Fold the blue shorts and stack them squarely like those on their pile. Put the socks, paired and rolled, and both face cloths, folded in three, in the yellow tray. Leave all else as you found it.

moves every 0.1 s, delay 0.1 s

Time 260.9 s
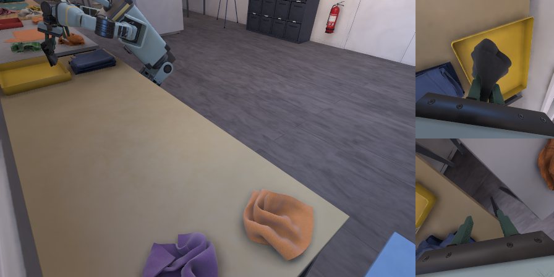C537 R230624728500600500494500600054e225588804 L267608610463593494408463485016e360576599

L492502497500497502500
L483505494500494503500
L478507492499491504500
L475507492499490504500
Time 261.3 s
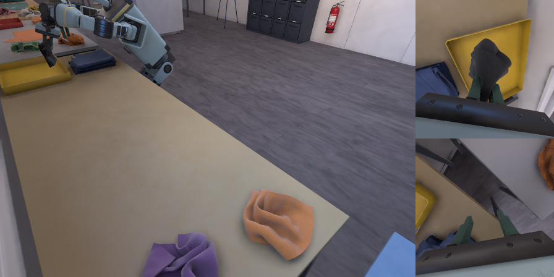C537 R230624728500600500494500600054e225588804 L262609608461592491411460479016e358576600

L474508491499489504500
L473509490499489503500
L473509490498490503500
L474510490498491504500
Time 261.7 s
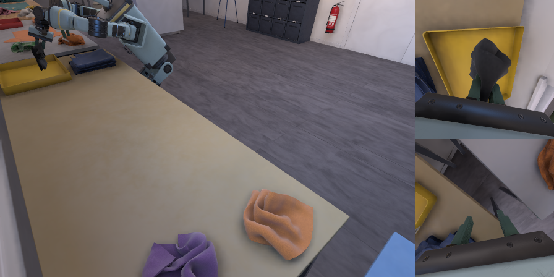C537 R230624728500600500494500600054e225588804 L252612605459590485416456468016e349577601

L475513490499492504500e481500506
L476516490499492503500e481502506
L476517491498493502500
L475520491499494502500
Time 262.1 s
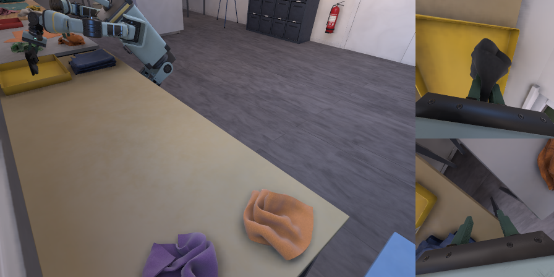C537 R230623728500600500494500600054e225588804 L240619600457588477423452458016e341578604

L476521490499494502500
L477521489499494502500
L479519489498496503500
L481517489498497503500
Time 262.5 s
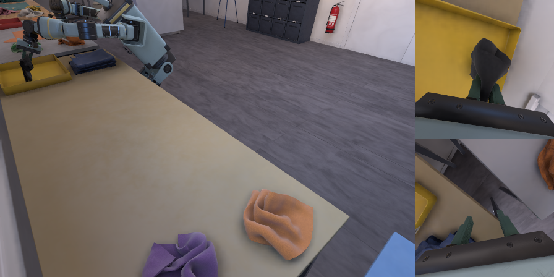C537 R230624729500600500494500600054e225588804 L229628595458586472428449452016e331582607

L482514488498498503500
L483511488498499503500
L483509487498499504500
L483508487497499504500
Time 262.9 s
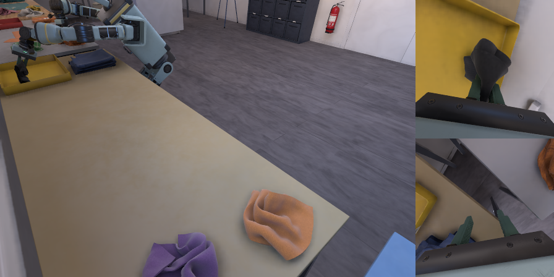C537 R230624728500600500494500600054e225588804 L222634590455583469431445452016e324587610

L485509488497499504500
L487508490497499504500
L489508492497499505500
L492507494496499505500
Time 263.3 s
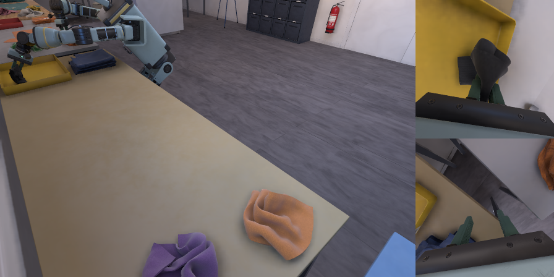C537 R230624728500600500494500600054e225588804 L216638586451580465435440454016e319590613

L496507495496500506500
L498507498496500507500
L499507498495500507500e507502494
L498507499494500507500e507502495
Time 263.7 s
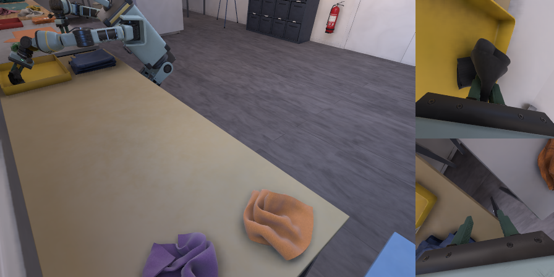C537 R230624728500600500494500600054e225588804 L214641584445573461440432457016e320593612

L498507499494500508500e506504495
L499507499495500509500
L499505499495500509500
L500505500495500507500
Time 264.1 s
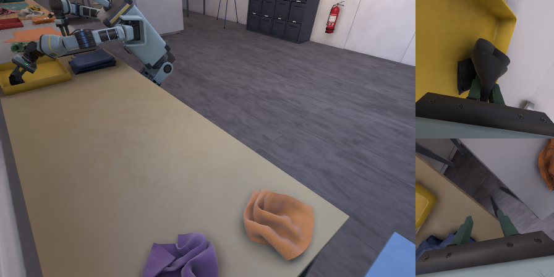C537 R230624728500600500494500600054e225588804 L213644584435561455450421464016e323594609

L499503500496500505500
hold
hold
hold
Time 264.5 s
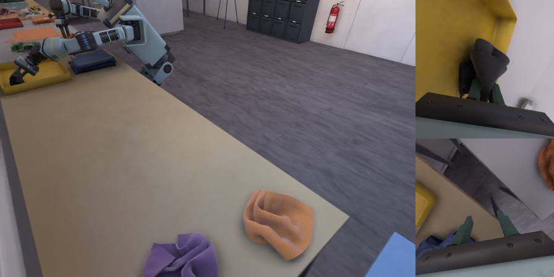C537 R230624728500600500494500600054e225588804 L213645583432556452455417468016e325597608

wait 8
L502500501502500497510
L504500502504500494500
L504499503505500493500
L504499503505500493506
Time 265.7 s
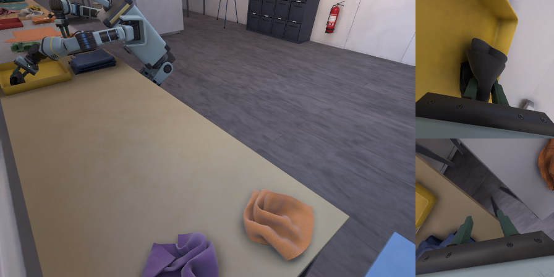C537 R230624728500600500494500600054e225588804 L213645584435560454451420465026e325596608

L504499503505500493500
L505499504505500493505
L505499504505500493500
L506500504505500493505e496493503
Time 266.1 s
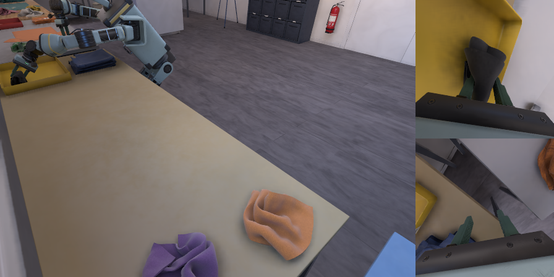C537 R230624728500600500494500600054e225588804 L215645585442570459443428460037e323594609

L506501504505500493500
L506501505505500493506
L506501505505500493500
L507500505505500494504
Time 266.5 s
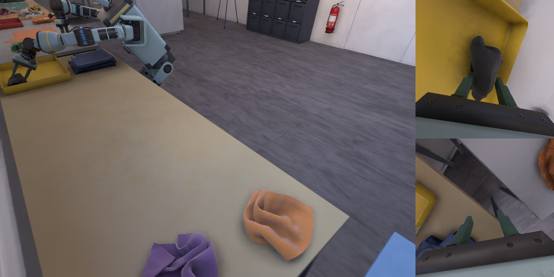C537 R230624729500600500494500600054e225588804 L218645587449578463437437455048e322592611

L508500506504500494500
L509499506504500495504
L510499507504500495500
L510498506503500495500
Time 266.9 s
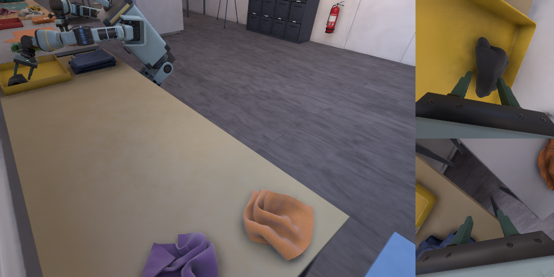C537 R230624728500600500494500600054e225588804 L221645589456584469431446451056e322591611

L510492507502501496500
L510484507502502498500
L511480507502503498500
L511480506501503498504
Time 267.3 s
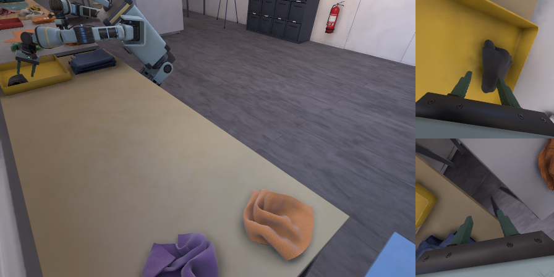C537 R230624728500600500494500600054e225588804 L226641593461588473427453450056e324588610

L510481507501503498500
L511481506501504498500
L515481506501505498500
L519481506502507498500e517489493
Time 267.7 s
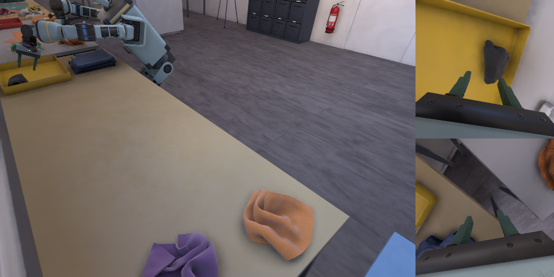C537 R230624729500600500494500600054e225588804 L230633595462590477424456453060e328584608

L521481505502508497500e520490493
L521481505501508497500e517491494
L520481506501508498500e517493494
L520482506501508498500e517492495
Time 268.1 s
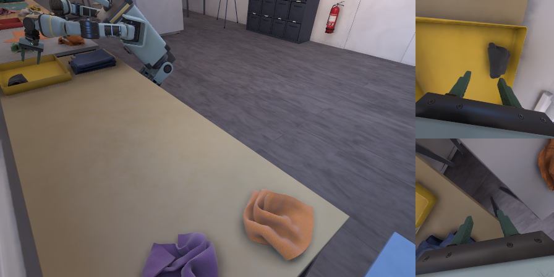C537 R230624728500600500494500600054e225588804 L239624598463591482417459461060e336580605

L521481505501508498500
L520483505501508497500
L512490503
hold
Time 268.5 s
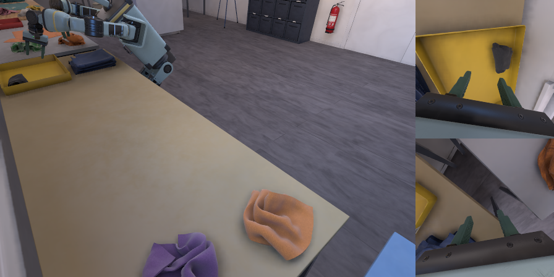C537 R230624729500600500494500600054e225588804 L248616600464592488412462471060e344577603

L500500500
hold
hold
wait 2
L499500501
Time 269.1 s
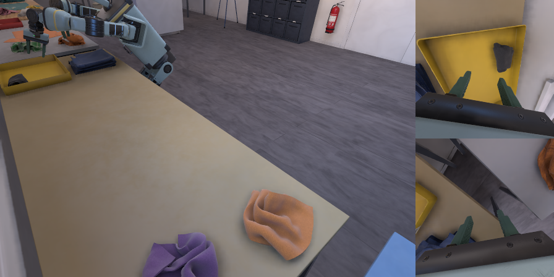C537 R230624729500600500494500600054e225588804 L249615600464593489412463472060e344576603

hold
L500500500
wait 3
B500501500
B500502500
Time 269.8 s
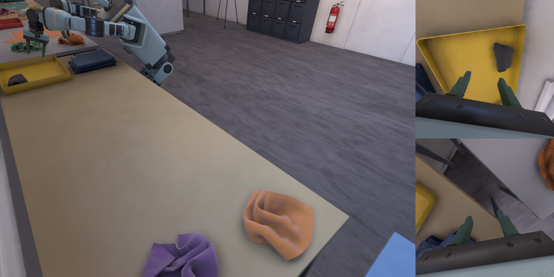C537 R230624728500600500494500600054e225588804 L249615601464593489412463472060e344576603

B500503501
B500504501
B499506501
B499507501
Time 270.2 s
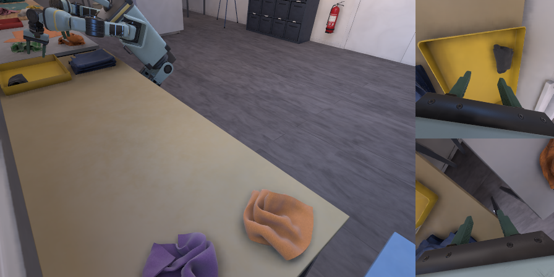C537 R231624727500600500494500600054e225588802 L250615599465593488412463472060e345576602

B500507501
B500508501
B499510501
B499511501
